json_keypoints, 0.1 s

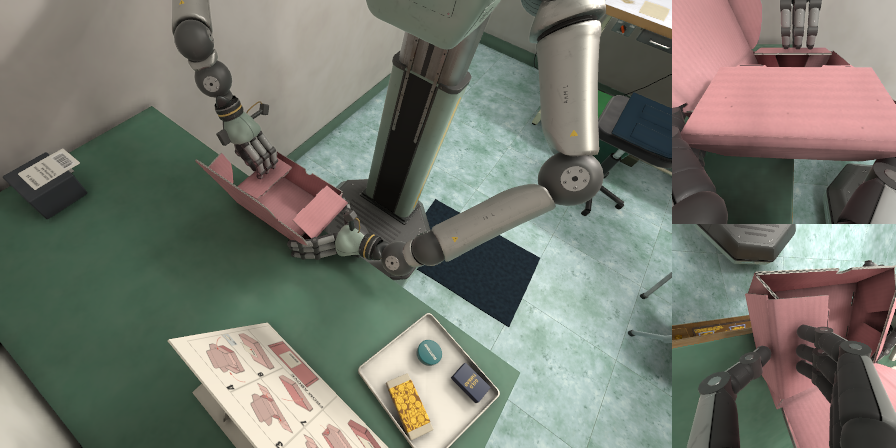R 468 -149 860, -2 43 -90, -4 90 43, 27, tips 0 -24 145, 23 23 147, 0 21 147, -23 21 146. L 478 48 806, 10 -97 -24, -99 -8 -9, 126, tips 0 103 124, 23 -99 131, 0 -90 136, -23 -92 135. Base. Camera 867 364 1577, -46 -30 -84, -63 78 7
{"right": {"points": [470.6, -200.4, 968.8, 468.8, -170.3, 850.2, 466.8, -127.5, 870.6], "thumb": [0.0, -23.9, 145.1], "index": [23.0, 23.2, 147.4], "middle": [0.0, 21.3, 146.7], "ring": [-23.0, 20.7, 146.3]}, "left": {"points": [465.9, 164.2, 835.6, 405.0, 42.7, 800.0, 550.1, 54.1, 812.8], "thumb": [0.0, 103.2, 124.3], "index": [23.0, -98.5, 131.0], "middle": [0.0, -90.2, 136.1], "ring": [-23.0, -92.0, 135.1]}, "base": [0.0, 0.0, 0.000]}

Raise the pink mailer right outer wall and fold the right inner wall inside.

{"right": {"points": [470.7, -199.9, 964.8, 468.1, -171.6, 845.8, 466.4, -128.5, 865.6], "thumb": [0.0, -24.4, 145.2], "index": [23.0, 22.2, 146.4], "middle": [0.0, 21.1, 147.4], "ring": [-23.0, 16.0, 145.3]}, "left": {"points": [463.9, 164.0, 836.6, 403.5, 42.1, 801.6, 548.7, 54.6, 812.5], "thumb": [0.0, 102.6, 124.8], "index": [23.0, -101.1, 129.0], "middle": [0.0, -85.2, 139.9], "ring": [-23.0, -84.3, 140.5]}}
